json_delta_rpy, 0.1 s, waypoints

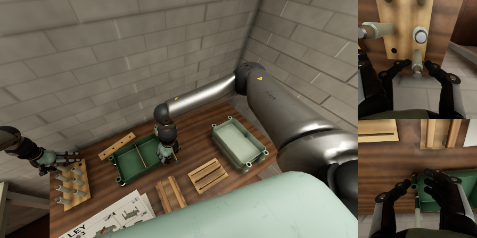R 412 -56 164, 0 1 -100, -26 97 0, 27, tips 0 -23 145, 23 22 147, 0 22 147, -23 21 146. L 549 520 94, 0 0 -100, -23 97 0, 29, tips 0 25 145, 23 -102 129, 0 -22 146, -23 -100 132. Base. Camera 129 -19 831, 59 -17 -79, -28 -96 0

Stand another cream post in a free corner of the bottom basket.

{"right": {"position": {"x": -0.5, "y": 0.1, "z": 0.2}, "rotation": {"roll": 0.6, "pitch": 0.2, "yaw": 0.0}, "thumb": {"thumb_x": 0.0, "thumb_y": -0.1, "thumb_z": -0.1}, "index": {"index_x": 0.0, "index_y": -0.7, "index_z": -0.2}, "middle": {"middle_x": 0.0, "middle_y": -0.5, "middle_z": -0.2}, "ring": {"ring_x": 0.0, "ring_y": 0.7, "ring_z": -0.2}}, "left": {"position": {"x": 0.3, "y": -0.6, "z": -4.9}, "rotation": {"roll": 0.0, "pitch": -0.2, "yaw": 0.0}, "grip": 0.25, "thumb": {"thumb_x": 0.0, "thumb_y": 0.3, "thumb_z": 0.0}, "index": {"index_x": 0.0, "index_y": 0.2, "index_z": 0.1}, "middle": {"middle_x": 0.0, "middle_y": -1.7, "middle_z": 0.4}, "ring": {"ring_x": 0.0, "ring_y": -3.2, "ring_z": -3.2}}, "base": {"forward": -0.4, "left": 0.8, "turn_left": 0.0}}
